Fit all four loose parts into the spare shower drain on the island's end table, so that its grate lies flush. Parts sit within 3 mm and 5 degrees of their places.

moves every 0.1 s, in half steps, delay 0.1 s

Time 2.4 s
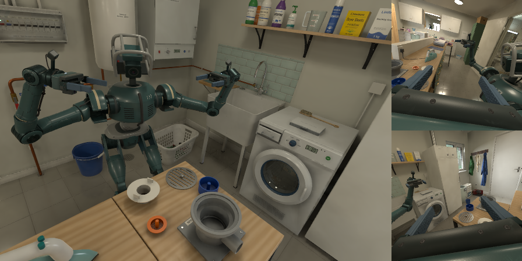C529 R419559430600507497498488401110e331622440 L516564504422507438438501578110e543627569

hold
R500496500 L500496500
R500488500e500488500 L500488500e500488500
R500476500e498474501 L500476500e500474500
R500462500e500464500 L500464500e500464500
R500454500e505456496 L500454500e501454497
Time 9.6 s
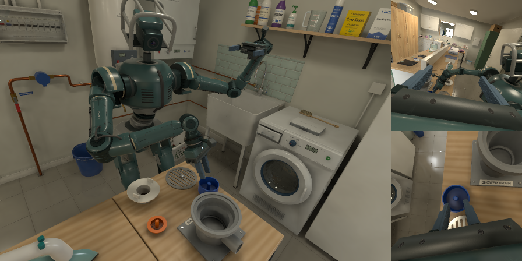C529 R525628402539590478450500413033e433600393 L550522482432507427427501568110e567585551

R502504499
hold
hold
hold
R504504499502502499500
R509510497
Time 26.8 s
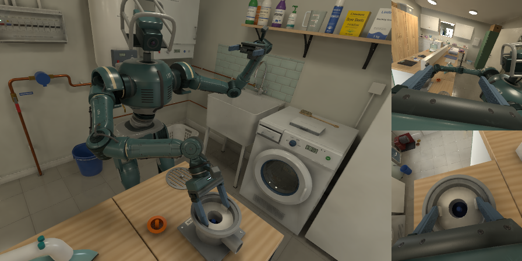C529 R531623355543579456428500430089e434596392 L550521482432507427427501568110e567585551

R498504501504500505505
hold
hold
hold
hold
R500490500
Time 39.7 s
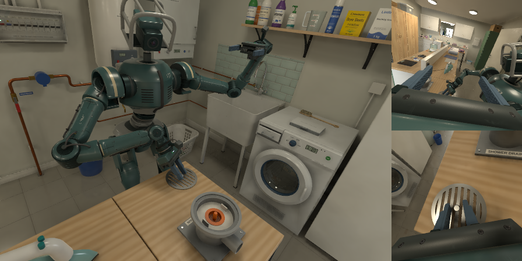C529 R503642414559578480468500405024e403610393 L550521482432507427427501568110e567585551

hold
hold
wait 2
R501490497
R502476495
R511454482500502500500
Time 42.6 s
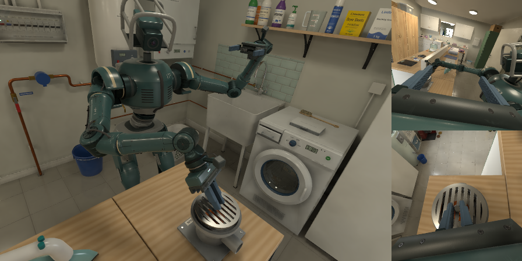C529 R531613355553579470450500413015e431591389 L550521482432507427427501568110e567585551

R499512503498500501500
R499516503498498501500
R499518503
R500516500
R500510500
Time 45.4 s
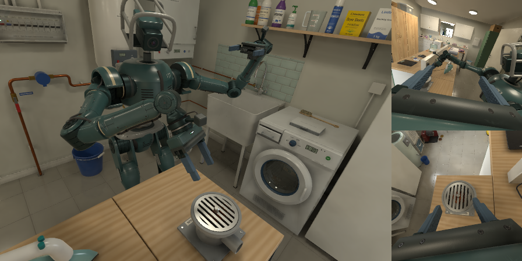C529 R516589364554579469451500413078e420583385 L550521482432507427427501568110e567585551

R502500499
hold
hold
hold
hold
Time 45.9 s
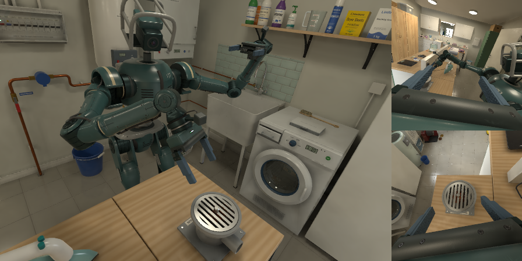C529 R516589364554579469450500413110e420583385 L550521482432507427427501568110e567585551

hold
hold
hold
hold
hold
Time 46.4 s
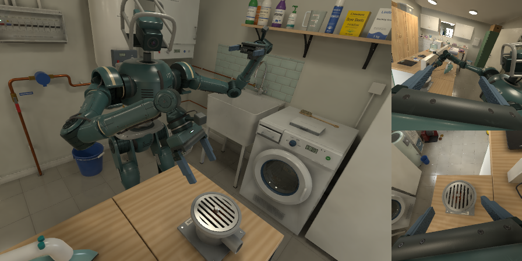C529 R516589364554579469451500413110e420583385 L550521482432507427427501568110e567585551

hold
hold
hold
hold
hold
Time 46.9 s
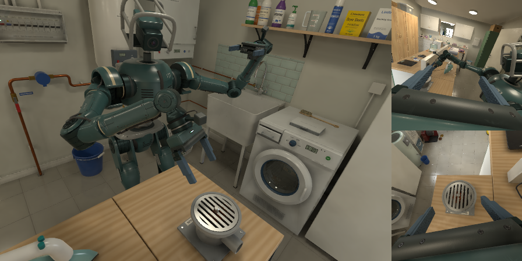C529 R516589364554579469451500413110e420583385 L550521482432507427427501568110e567585551

done
